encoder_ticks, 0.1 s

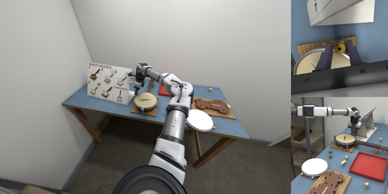R joints 24 100 -101 65 -65 74 131, 884 143 92, 2 25 -97, 100 -8 0, 33. Torso joints 659. Base. Camera 254 8 598, 75 7 -66, 9 -100 0
2322,3188,894,2788,1308,2891,3543,33,659,0,0,2048

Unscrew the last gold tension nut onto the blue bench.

2349,3229,855,2872,1289,2801,3856,0,659,0,0,2048
